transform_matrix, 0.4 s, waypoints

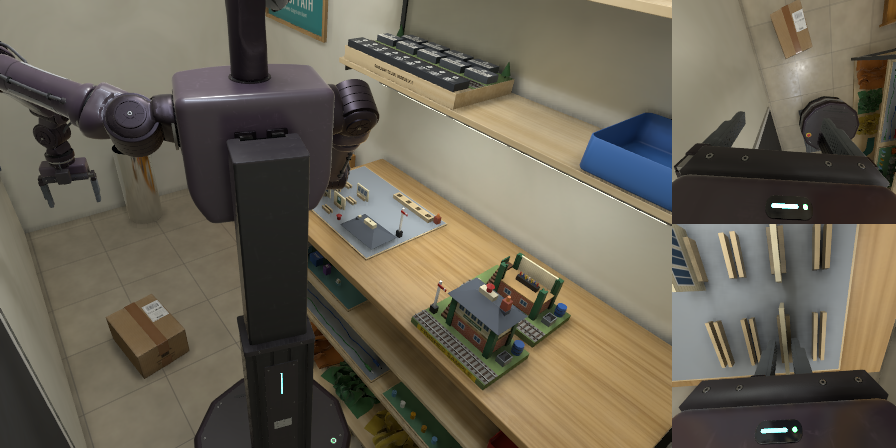R 566 -318 42, 0 0 -100, -29 96 0, 20. L 436 462 173, 0 0 -100, 0 -100 0, 110. Base. Camera -838 134 941, 76 -28 -59, -31 -95 5
right matrix: -0.957 -0.290 -0.001 0.566 -0.290 0.957 0.000 -0.318 0.001 0.000 -1.000 0.042; gripper: 0.020
left matrix: 1.000 -0.001 -0.002 0.436 -0.001 -1.000 -0.002 0.462 -0.002 0.002 -1.000 0.173; gripper: 0.110
base: 0.000 0.000 0.000

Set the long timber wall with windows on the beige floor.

right matrix: -0.957 -0.289 0.001 0.566 -0.289 0.957 0.001 -0.317 -0.001 0.000 -1.000 0.041; gripper: 0.000
left matrix: 1.000 -0.001 -0.001 0.437 -0.001 -1.000 0.000 0.462 -0.001 0.000 -1.000 0.173
